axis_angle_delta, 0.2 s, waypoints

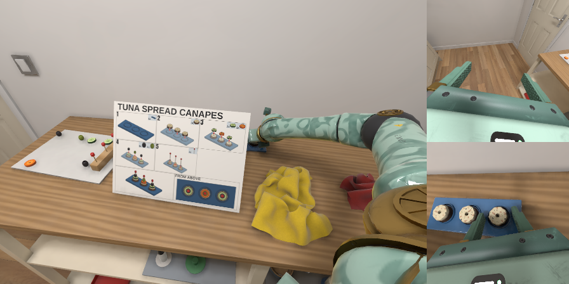R 536 -608 31, 58 -34 -74, -50 -86 1, 58. L 281 573 324, 82 39 -43, 37 -92 -12, 110. Base. Head -38 38. Camera 123 -54 540, 62 -49 -61, -62 -78 0

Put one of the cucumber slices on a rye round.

right position: 0.0 0.0 0.3; rotation: -0.33 -0.20 0.92 0.8
left position: 0.0 0.0 0.0
base: 0.0 0.0 0.0
head: 0.3 0.0
